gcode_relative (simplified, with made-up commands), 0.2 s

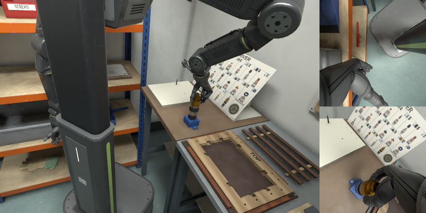R 231 -317 927, -26 16 -95, 82 -48 -30, 38, tips 13 14 104, 20 65 105, 5 65 105, -9 36 47, -18 35 43. L -111 272 625, -81 -5 -58, -56 -18 81, 81, tips 13 10 103, 18 -89 104, 3 -90 105, -11 -90 102, -24 -88 86. Base. Camera -521 -512 1375, 75 37 -55, 49 -87 9

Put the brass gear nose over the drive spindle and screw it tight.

T1 G91 G1 X-0.1 Y-0.2 Z0.0 A-0.2 B-0.2 C-24.7 S23.8
